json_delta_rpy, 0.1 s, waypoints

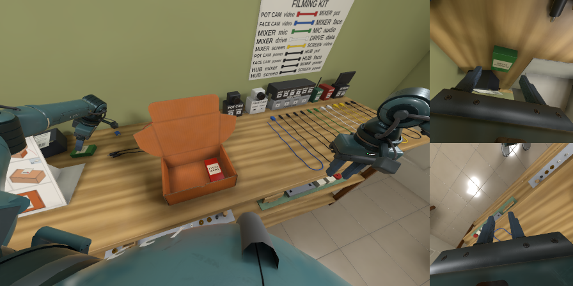R 413 -277 163, -1 -1 -100, 3 100 -1, 30. L 439 688 70, -25 57 -78, -92 -39 1, 82. Base. Head 12 44. Camera 110 18 508, 70 15 -70, 21 -98 0

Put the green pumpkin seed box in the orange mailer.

{"right": {"position": {"x": -0.3, "y": -0.2, "z": 0.0}}, "left": {"position": {"x": -4.8, "y": 12.3, "z": -3.9}}, "base": {"forward": 0.0, "left": -0.2, "turn_left": 0.0}}
